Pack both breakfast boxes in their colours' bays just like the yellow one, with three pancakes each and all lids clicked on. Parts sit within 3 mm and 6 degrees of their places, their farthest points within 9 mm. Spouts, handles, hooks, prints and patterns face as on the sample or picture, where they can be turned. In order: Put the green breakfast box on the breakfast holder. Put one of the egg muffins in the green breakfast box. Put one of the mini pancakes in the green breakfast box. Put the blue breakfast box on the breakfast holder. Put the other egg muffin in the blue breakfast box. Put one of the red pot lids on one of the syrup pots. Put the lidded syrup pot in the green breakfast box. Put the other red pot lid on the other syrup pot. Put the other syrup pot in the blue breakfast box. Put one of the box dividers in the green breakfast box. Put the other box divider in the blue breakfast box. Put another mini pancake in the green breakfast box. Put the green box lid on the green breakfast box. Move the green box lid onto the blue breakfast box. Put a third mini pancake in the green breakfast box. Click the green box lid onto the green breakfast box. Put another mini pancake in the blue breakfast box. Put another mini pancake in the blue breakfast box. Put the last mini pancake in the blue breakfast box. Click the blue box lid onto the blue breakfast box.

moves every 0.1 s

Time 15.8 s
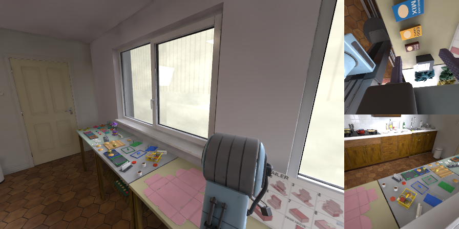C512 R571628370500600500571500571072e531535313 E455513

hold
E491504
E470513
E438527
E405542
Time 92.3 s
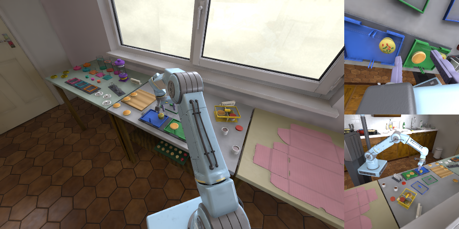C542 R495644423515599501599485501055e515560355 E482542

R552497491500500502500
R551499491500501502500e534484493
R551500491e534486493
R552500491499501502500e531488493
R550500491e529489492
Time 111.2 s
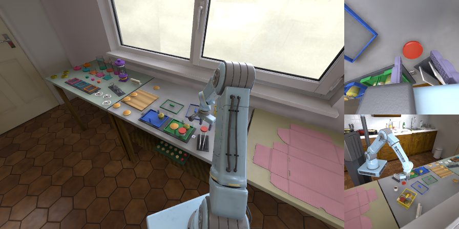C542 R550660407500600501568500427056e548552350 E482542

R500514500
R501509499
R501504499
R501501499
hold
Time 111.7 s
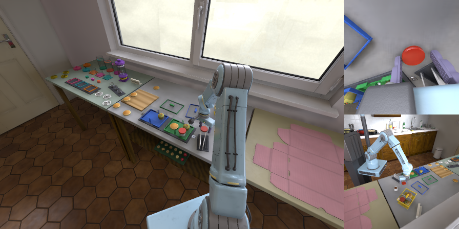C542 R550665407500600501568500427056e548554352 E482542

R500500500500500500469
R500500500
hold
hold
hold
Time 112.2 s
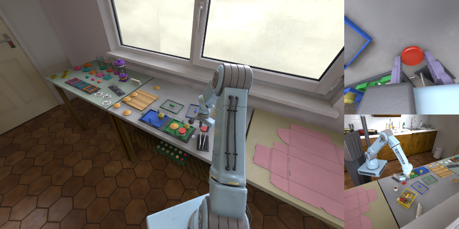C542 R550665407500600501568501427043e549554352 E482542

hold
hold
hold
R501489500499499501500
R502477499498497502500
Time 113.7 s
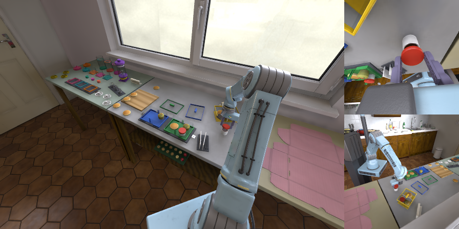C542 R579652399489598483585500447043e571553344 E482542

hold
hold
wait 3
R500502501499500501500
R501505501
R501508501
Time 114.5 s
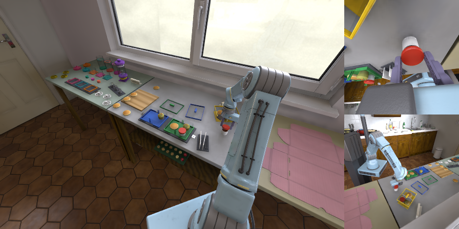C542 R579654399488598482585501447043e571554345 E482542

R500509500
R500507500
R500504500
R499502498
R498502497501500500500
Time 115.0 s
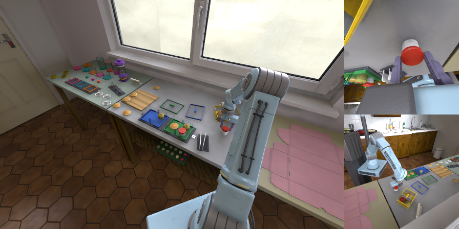C542 R579657398488598482585501447043e571556346 E482542

R498501497505500497500
R499502499509500494500
R499502499512500493500
R500503500512500493500
R500503500
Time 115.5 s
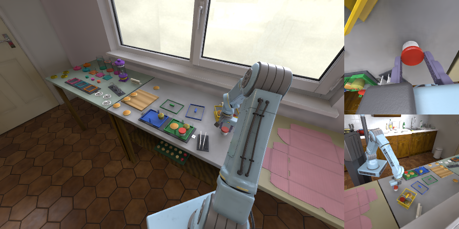C542 R578658398499600499585501448043e568550342 E482542

R500505500502500498500
R501507500
R500509500
hold
R500509500
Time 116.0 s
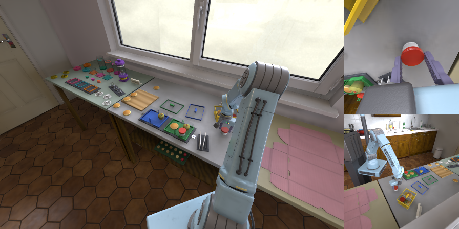C542 R579659398501600500585499448043e567550343 E482542

hold
R500508500500500502500
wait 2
R500508500
R500509500
R500512500
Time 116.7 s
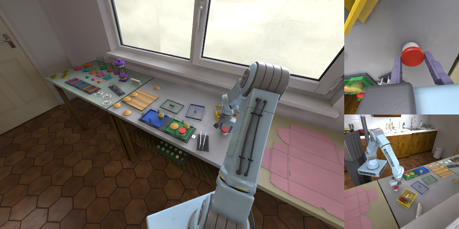C542 R579659398500600500585500448043e567550343 E482542

R500514500
R500513499
hold
hold
R500505499
R500503499500500501510
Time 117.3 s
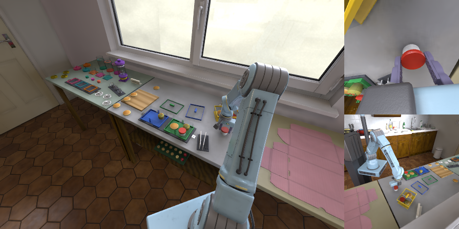C542 R579661398500600500585500448043e567551344 E482542

R500503499500500501508
hold
hold
R499498501
R498491502
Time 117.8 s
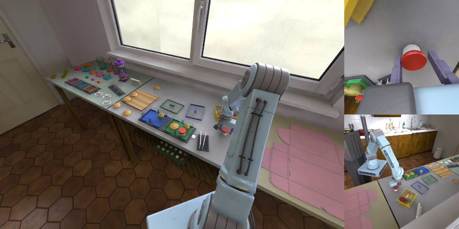C542 R579661398499600500585501448051e568551343 E482542

R499484503
R505485498
R513491493
R516499491
R514505492
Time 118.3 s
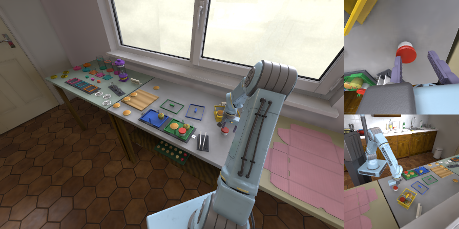C542 R583656396499600500585501448051e569548340 E482542

R508510495
R503512498
R501515499
R501518499
R501518499
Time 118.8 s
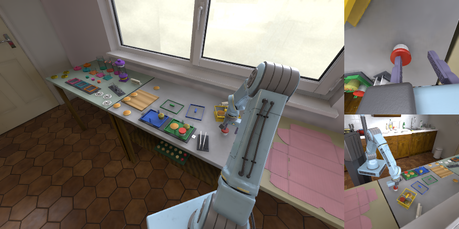C542 R584657396499600501585501448051e571549340 E482542

hold
hold
R501511499
R501504499
R498498501
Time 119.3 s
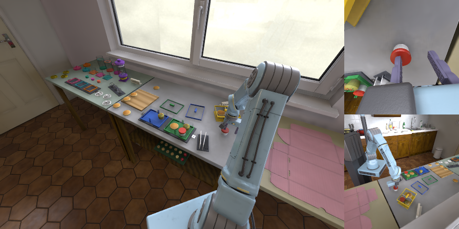C542 R584657395499600501585501448051e570549340 E482542

R493494504
R487493508
R485498509
R488506507
R493510504
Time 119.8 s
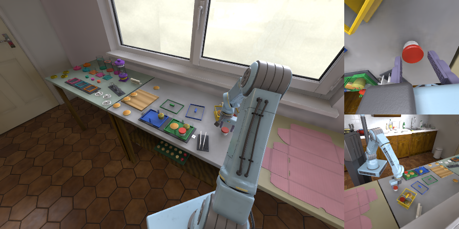C542 R578657398499600500585501448051e567549342 E482542

R499508501
hold
R502501499
R500501500500500499460
R500501500500500499460
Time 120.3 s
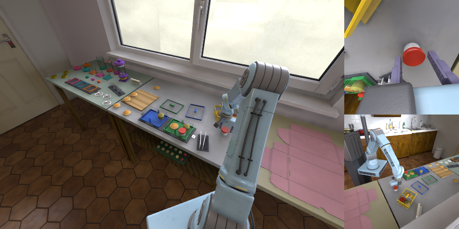C542 R578659398500600500585500448049e566550343 E482542

R500500500500500500460
R501500500500500500460
R500500500500500500490
R500500500500500500490
R500500500500500500490
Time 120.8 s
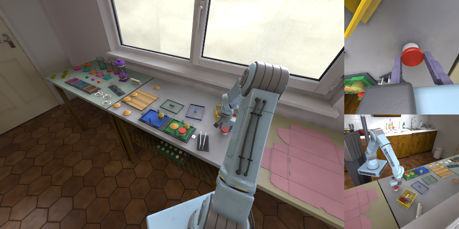C542 R579659398500600500585500448043e566550343 E482542

R500500500
hold
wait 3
R500489500500501500500
R499476500500502500500
R494463501500504500500
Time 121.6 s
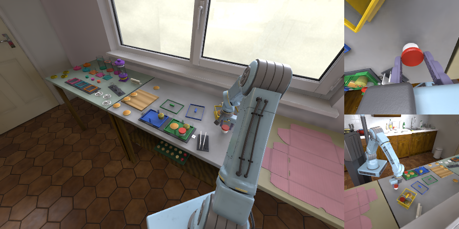C542 R578652398500600500584500446043e565548341 E482542

R487455503500506500500e488481482
R476456506500507500500
R465463508499507501500
R455476511499507501500
R450486512500508500500
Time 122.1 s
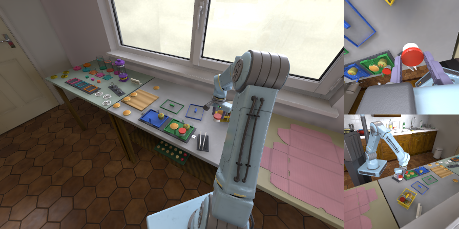C542 R561633402500600500576500435043e555540334 E482542

R447495512500507500500
R447499512500507500500
R447501512500507500500
R447500512500507500500
R446500513500507500500
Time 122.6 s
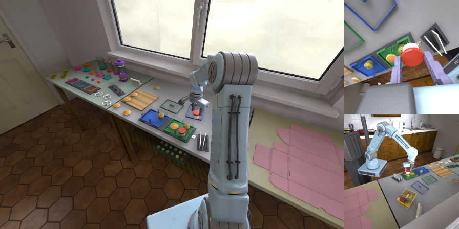C542 R532632409500600500567500425043e541541339 E482542

R446500513500507500500
R447501512500507500500
R448500512500508501500e476511511
R448500512500507501500e476513512
R447500512500507500500e473515512
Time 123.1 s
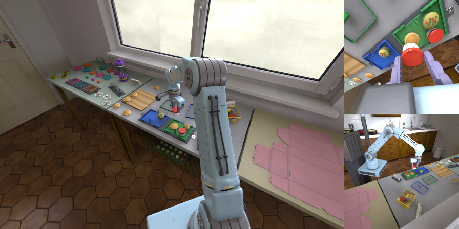C542 R503633416499600499556500417043e526547345 E482542

R447502512500507500500
R448504512501507500500
R452510511501507500500
R456515510500506500500
R472518507500504500500
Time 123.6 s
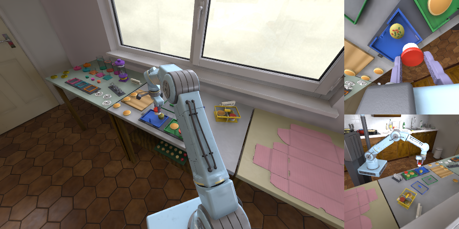C542 R478637422500600499545499411043e510559352 E482542

R488517503
R497511500500501501500
R499505500
R500501500
hold
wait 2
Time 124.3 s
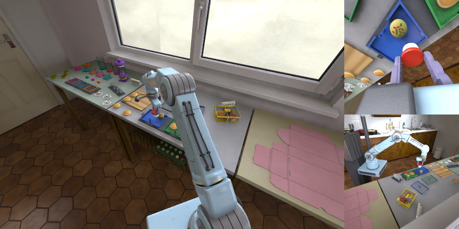C542 R476641423499600499543500410043e508562354 E482542

R501504499501500500500
R501509498501501499500
R501514498
R500518500
R501520500
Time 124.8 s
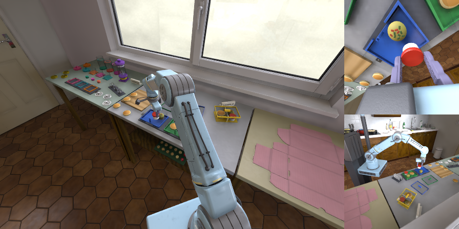C542 R476647422500600500543500410043e507564354 E482542

R501520499
R501517498
R501513498
R500509498
R500505500
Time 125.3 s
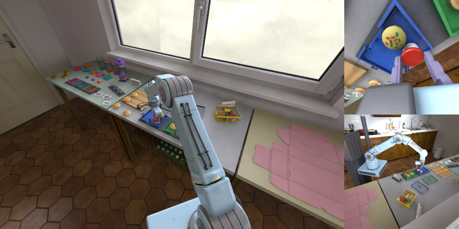C542 R477655421500600500543500410043e506566356 E482542

R500502500
R500500500501500500510
R500500500501500500503
hold
hold
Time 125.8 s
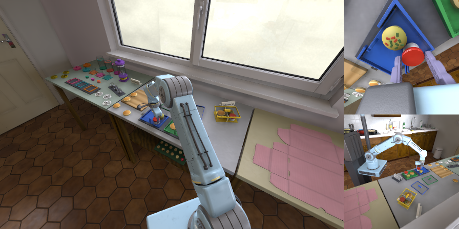C542 R477656421500600501543501410045e506566356 E482542

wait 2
R501496500499499500500
R500491500
R501484500
R502477498500499500467
R512472493500495500500
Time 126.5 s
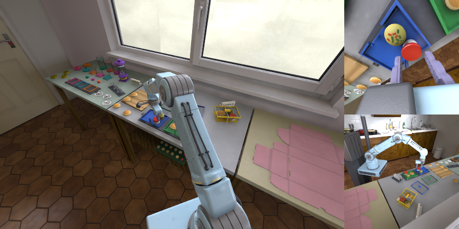C542 R477650421500600500544501410042e507564354 E482542

R523471486500490500500
R534479479499488500500e529470483
R539489475499487500500
R543495473500487500500
R544497472500487500500
